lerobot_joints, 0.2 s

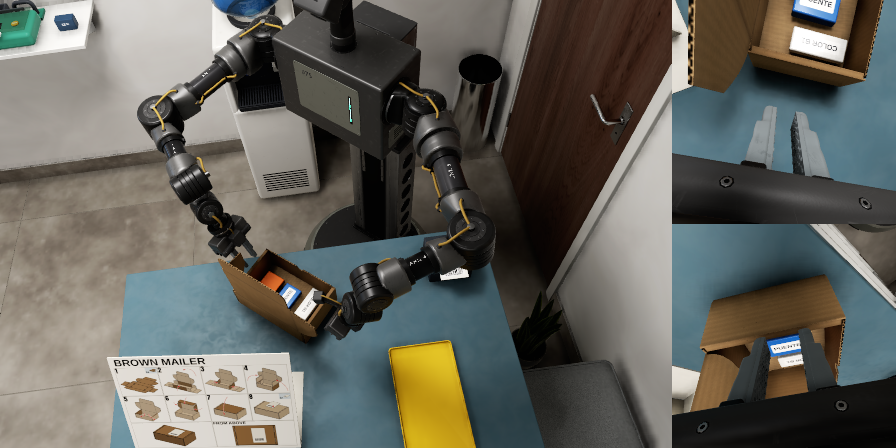R joints 85 15 -92 86 -64 5 67, 539 3 111, -3 42 -90, -100 -8 0, 29. L joints 94 53 -99 90 -66 21 45, 555 328 148, 3 -42 -91, -100 -7 0, 16. Torso joints 798. Base. Camera 938 749 1489, -39 -37 -84, -61 79 -7
{"right_j1.pos": 84.5, "right_j2.pos": 14.6, "right_j3.pos": -91.6, "right_j4.pos": 86.5, "right_j5.pos": -63.6, "right_j6.pos": 4.7, "right_j7.pos": 67.4, "right_grip.pos": 26, "left_j1.pos": 93.6, "left_j2.pos": 52.5, "left_j3.pos": -99.1, "left_j4.pos": 89.6, "left_j5.pos": -66.4, "left_j6.pos": 20.7, "left_j7.pos": 44.8, "left_grip.pos": 14, "t1.pos": 797.6, "forward.pos": 0.0, "left.pos": 0.0, "turn_left.pos": 0.0}

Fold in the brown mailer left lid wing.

{"right_j1.pos": 83.1, "right_j2.pos": 13.7, "right_j3.pos": -92.5, "right_j4.pos": 83.5, "right_j5.pos": -62.4, "right_j6.pos": 4.6, "right_j7.pos": 65.0, "right_grip.pos": 56, "left_j1.pos": 95.0, "left_j2.pos": 46.0, "left_j3.pos": -101.5, "left_j4.pos": 74.4, "left_j5.pos": -68.8, "left_j6.pos": 25.8, "left_j7.pos": 36.5, "left_grip.pos": 0, "t1.pos": 797.7, "forward.pos": 0.1, "left.pos": 0.0, "turn_left.pos": 0.0}
